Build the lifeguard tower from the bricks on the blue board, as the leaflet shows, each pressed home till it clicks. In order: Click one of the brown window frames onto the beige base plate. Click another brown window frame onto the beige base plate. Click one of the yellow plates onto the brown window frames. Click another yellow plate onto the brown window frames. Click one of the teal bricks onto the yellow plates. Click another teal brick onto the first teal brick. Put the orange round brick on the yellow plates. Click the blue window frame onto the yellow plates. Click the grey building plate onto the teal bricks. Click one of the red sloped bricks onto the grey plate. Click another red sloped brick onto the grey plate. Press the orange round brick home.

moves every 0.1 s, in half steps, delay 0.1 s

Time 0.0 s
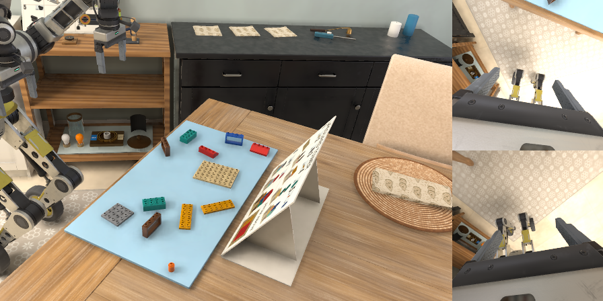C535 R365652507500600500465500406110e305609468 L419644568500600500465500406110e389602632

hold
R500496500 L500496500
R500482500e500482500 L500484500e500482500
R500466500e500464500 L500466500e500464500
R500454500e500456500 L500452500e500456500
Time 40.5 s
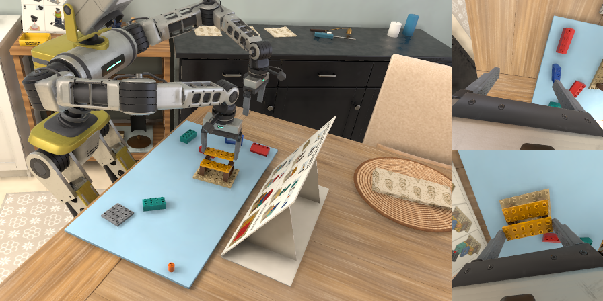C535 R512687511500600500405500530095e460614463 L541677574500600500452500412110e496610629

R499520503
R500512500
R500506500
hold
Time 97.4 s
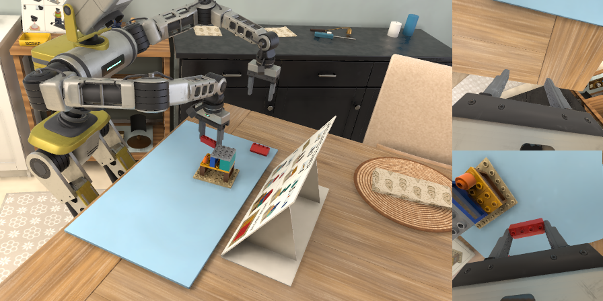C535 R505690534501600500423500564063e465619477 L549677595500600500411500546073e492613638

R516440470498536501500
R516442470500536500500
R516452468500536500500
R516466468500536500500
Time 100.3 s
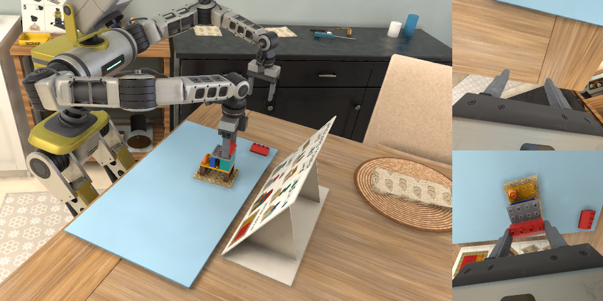C535 R519678505500600501531500595063e460612464 L549677595500600500411500546073e492613638

R500508500
R500508500
R500508500
R500510500
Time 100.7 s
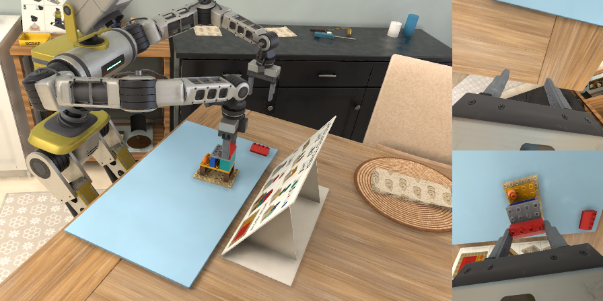C535 R519679505500600501531499595063e460612464 L549677595500600500411500546073e492613638

R500516500
R500522500
R500528500502500499500
R500528500
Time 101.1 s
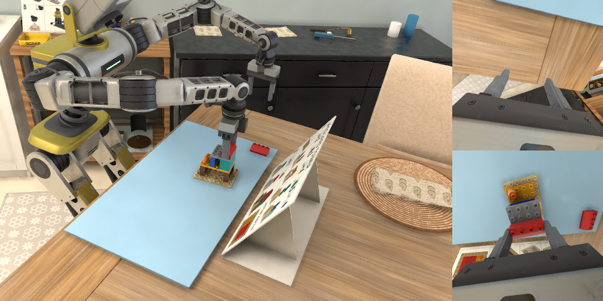C535 R519679505500600500531500595063e461613465 L549677595500600500411500546073e492613638

R500524500
R500524500497500504500
hold
R500522500501500502500
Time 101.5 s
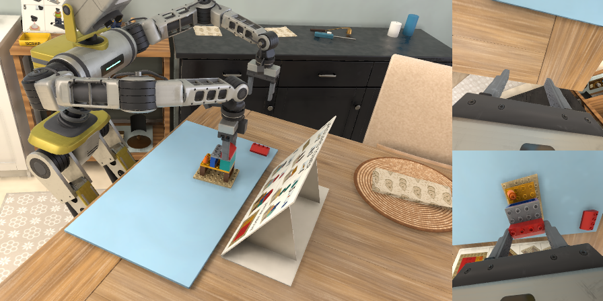C535 R519680505501600500531500595063e461613465 L549677595500600500411500546073e492613638

hold
R500522500
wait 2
R500512500e501498502
R500502500503498501510
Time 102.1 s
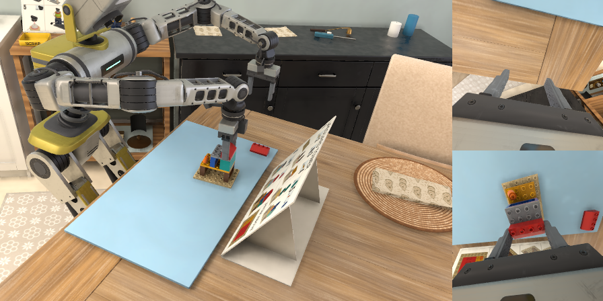C535 R519680505500600500531500595063e461613465 L549677595500600500411500546073e492613638

R500500500
hold
hold
R500496500 L500500496500500500507
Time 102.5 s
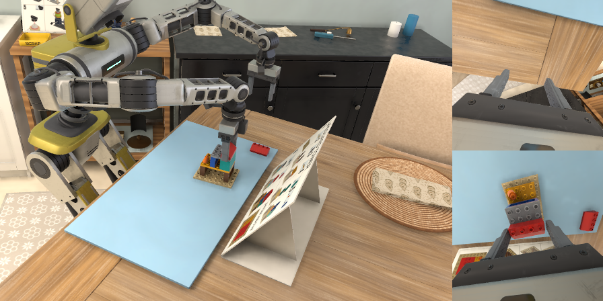C535 R519680505500600501531499595073e460612464 L549677595500600500411500546073e492613638

R500480500 L500506482
R499462498 L500512464
R493450481 L499516443500498500500
R483448461 L500520427
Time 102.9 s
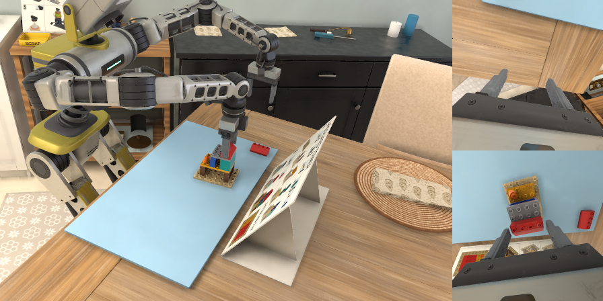C535 R519676505500600501531499595073e460610464 L549678591500600500411500546080e493613635

R472470433 L498524414500498500500
R463496414 L500526409
R459508402 L501526406499498498500
R459508402 L499526407499496498500
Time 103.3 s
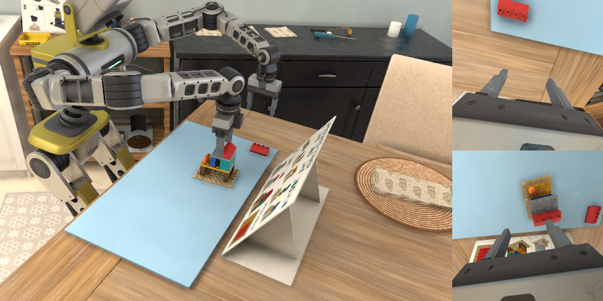C535 R513669492500600501531499595073e452606453 L549683573500600500411500545080e500613624

R458508405498500501500 L500526409
R460508404 L499528411500498500500
R459508402e442502448 L500526422500498500500
R459508402 L501524437
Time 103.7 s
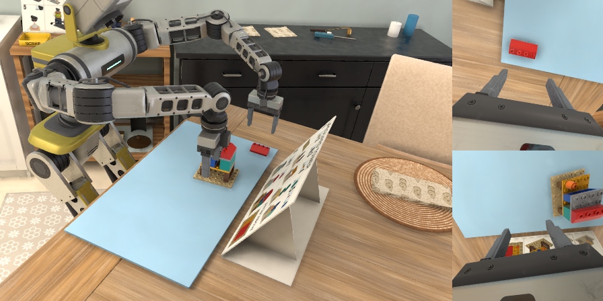C535 R504671471500600500531500595073e440607438 L549689554500600500410500543080e505616608

R458508405 L500524460
R459508407 L498522479
R464508417 L498514492
R470510430 L502504499500498500500
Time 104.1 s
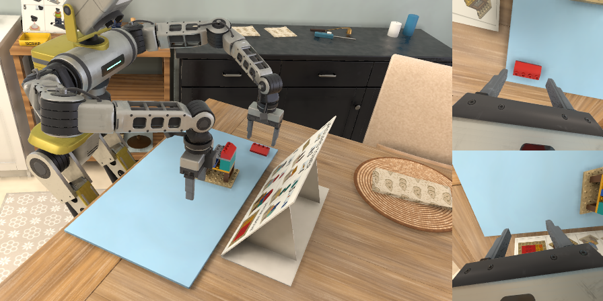C535 R495673450500600500531500595073e427609428 L549694544500600500409500542080e506620599

R478518451 Le499496498
R488522470 L500500500
R496514487
hold
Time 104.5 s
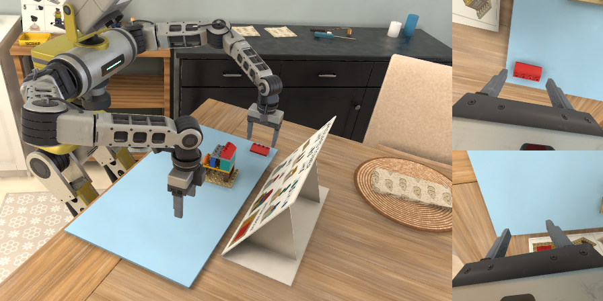C535 R490676438500600500531500595073e420612424 L549694544500600500409500541080e506619598

L500500500
hold
L500502500
L500512500
L500524500
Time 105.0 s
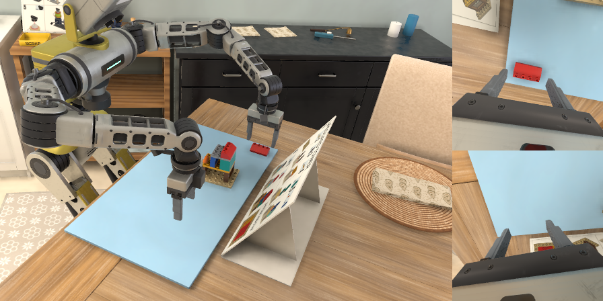C535 R490677438500600500531500595073e420612424 L549695543500600500409500541080e506619598

L500530500
L500528500
L500526500
L500524500
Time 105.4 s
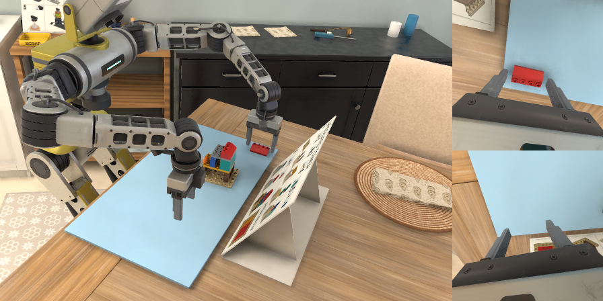C535 R490677438500600500531500595073e420612424 L549701543500600500409500541080e507622597

R500502500 L500516500
L500508500
hold
hold
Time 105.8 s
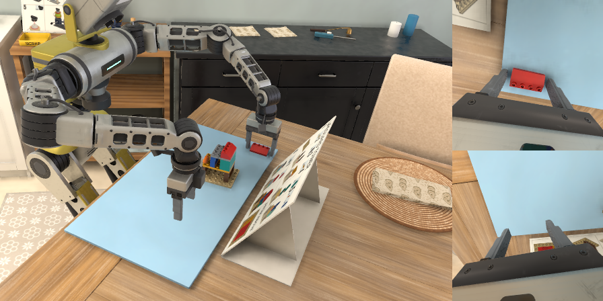C535 R490677438500600500531500595073e420612424 L549704543500600500409500541080e507624597

L500500500500500500460
L500500500500500500460
L500500500500500500460
L500500500500500500490
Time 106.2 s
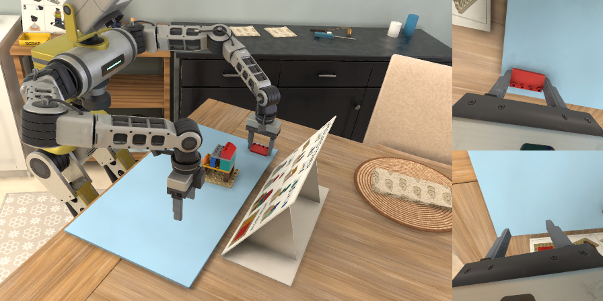C535 R490677438500600500531500595073e420612424 L549704543500600500409500541063e507624597

L500500500500500500490
L500500500500500500490
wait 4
L500480500
L496458497500504500500
L488446488500514500500
L476448478500526500500
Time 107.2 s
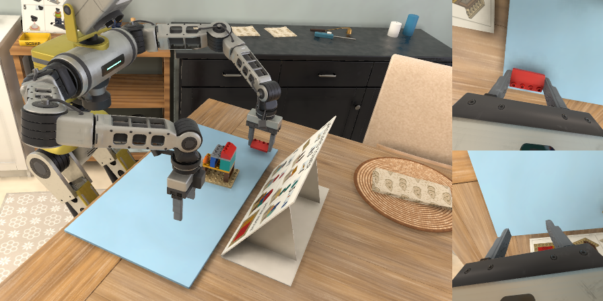C535 R490677438500600500531500595073e420612424 L548697542500600500411500546063e506621598

L471452472500532500500
L467456469500536500500
L465458468500538500500
L466458467500538500500
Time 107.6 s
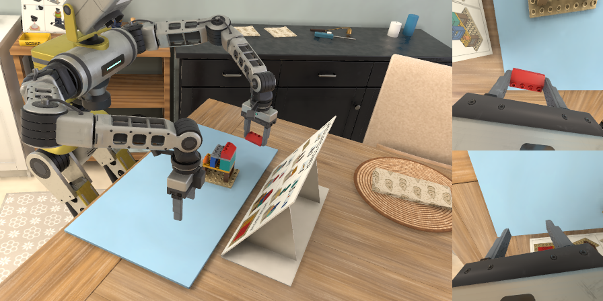C535 R490677438500600500531500595073e420612424 L542688537500600500424500565063e506616597

L465458468501536502500
L465458468501536502500
L465458468500538500500e494474483
L466458467498538501500e492472484
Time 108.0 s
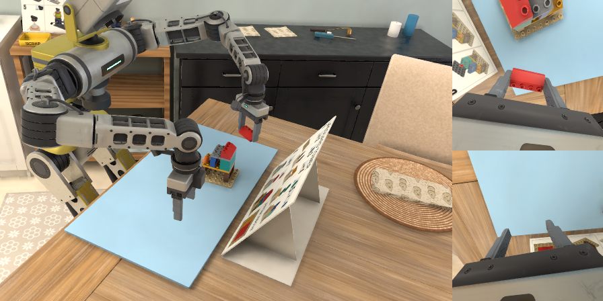C535 R490677438500600500531500595073e420612424 L534679530500600501445500583063e505612595

L466460467500536500500e494480483
L466464467500536500500e495486480
L466474467500538500500
L465484468500538500500
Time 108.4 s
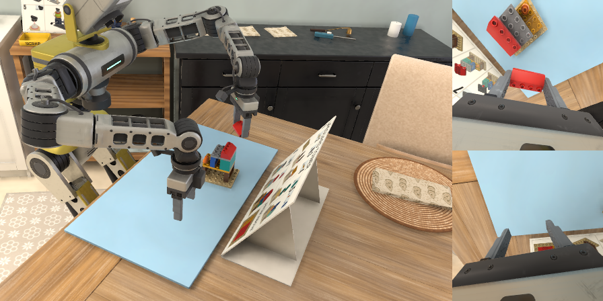C535 R490677438500600500531500595073e420612424 L527670523500600500470500595063e503607591

L465492468500536500500
L466496467500536500500
L466498467500538500500
L465496468500538500500
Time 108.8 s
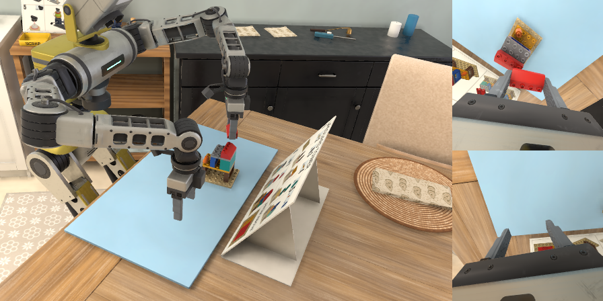C535 R490677438500600500531500595073e420612424 L519669516501600500498500600063e503606586

L465496468500536500500
L467500469500534500500
L474518475500528500500
L483536484498520501500
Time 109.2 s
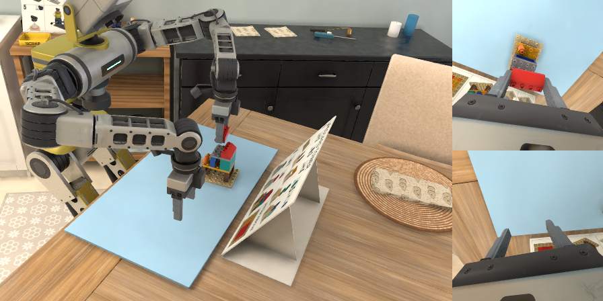C535 R490677438500600500531500595073e420612424 L512669509501600500524500597063e502606581

L492540493
L498534496500502500500
L499524498
L500514500
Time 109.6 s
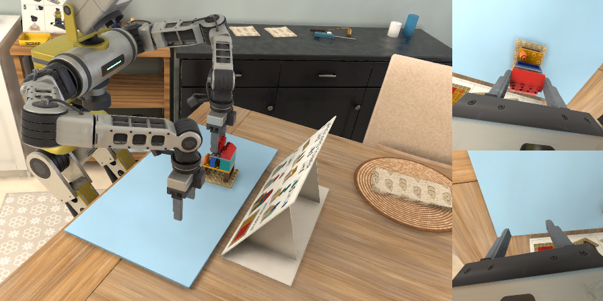C535 R490677438500600500531500595073e420612424 L510676508500600500531500595063e502610579

hold
hold
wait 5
L504504498
L505506497
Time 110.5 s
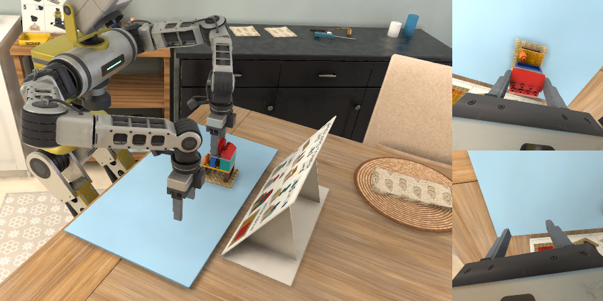C535 R490677438500600500531500595073e420612424 L510677508501600500530500595063e503611579

L504506498
hold
hold
hold
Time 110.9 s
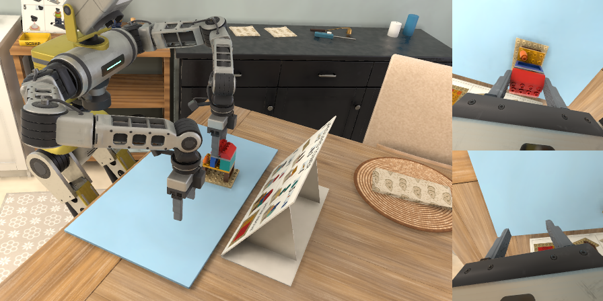C535 R490677438500600500531500595073e420612424 L511678507501600500530500595063e503612578

L500500504
L498498505
L501498502
L501500497
L500502496
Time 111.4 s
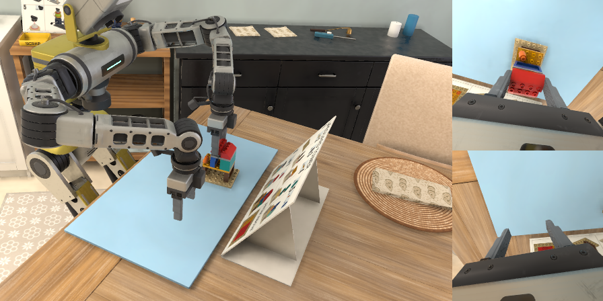C535 R490677438500600500531500595073e420612424 L511678508501600500530500595063e503611579

hold
hold
hold
L497500499
L496498497
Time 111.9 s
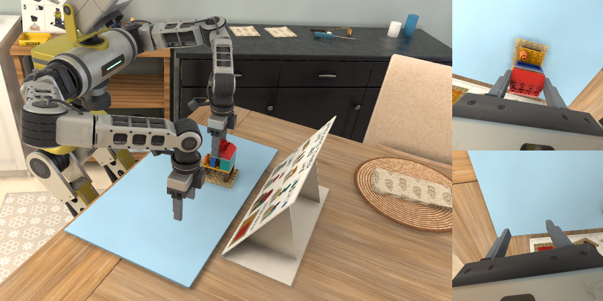C535 R490677438500600500531500595073e420612424 L511678507501600500530500595063e503612578

L500498500
L504500503
L504502503
hold
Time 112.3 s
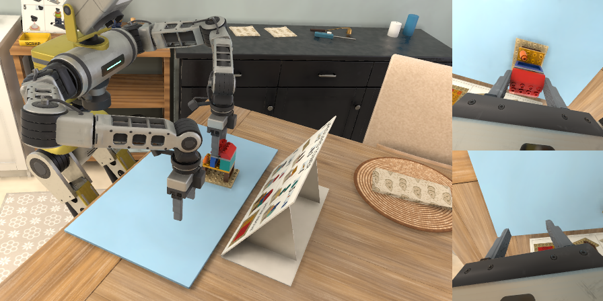C535 R490677438500600500531500595073e420612424 L511678507501600500530500595063e503611578

hold
L500502500
L500504500
L500508500
L500510500
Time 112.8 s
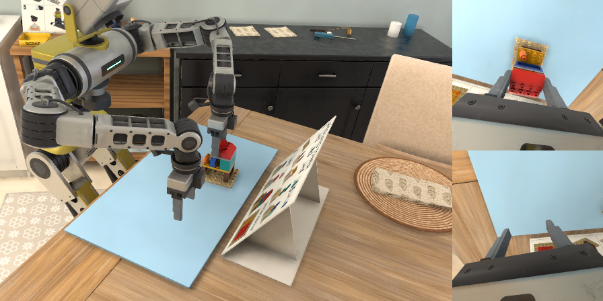C535 R490677438500600500531500595073e420612424 L511679507501600500530500595063e503612578

L500516500
L500520500
L500524500
L500528500503500501500
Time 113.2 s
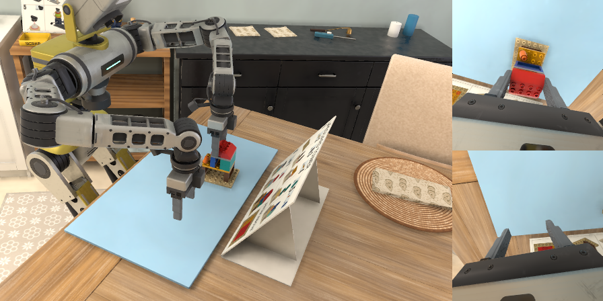C535 R490677438500600500531500595073e420612424 L511679507501600500530500595063e503612578

L500524500501500502500
L500522500498500501500
hold
L500522500501500502500
